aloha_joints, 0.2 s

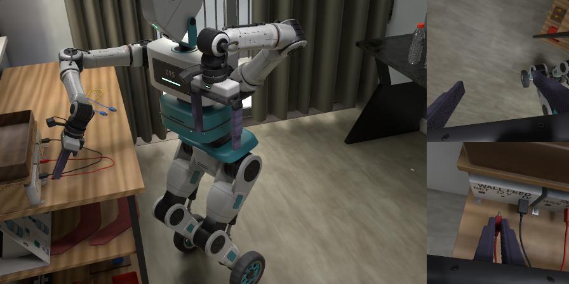R joints 97 24 -106 93 -114 80 101, 583 -144 68, 44 -22 -87, -45 -89 0, 11. L joints -1 136 11 84 135 -100 4, 368 451 361, 0 0 -100, 0 -100 0, 128. Torso joints 284. Base. Camera 1106 1209 991, -59 -62 -52, -71 71 -4
[-0.024, 2.366, 0.187, 1.471, 2.360, -1.748, 0.063, 1.00, 1.701, 0.416, -1.856, 1.628, -1.987, 1.404, 1.760, 0.08, 0.284, 0.000, 0.000, 0.000]

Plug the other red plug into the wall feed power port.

[-0.023, 2.366, 0.186, 1.471, 2.361, -1.748, 0.063, 1.00, 1.672, 0.403, -1.866, 1.561, -2.005, 1.382, 1.764, 0.00, 0.285, 0.000, 0.000, 0.000]
